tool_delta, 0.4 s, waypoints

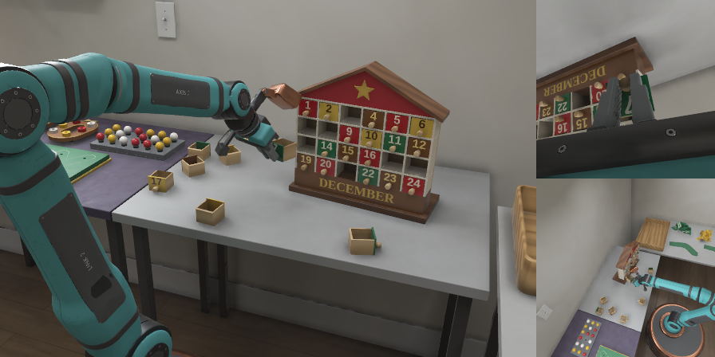R 10 524 1252, 43 78 46, -72 0 69, 13. Base. Camera 671, 0 43 90, 100 -1 0

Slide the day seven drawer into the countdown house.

R451459482482496477496 B500500500
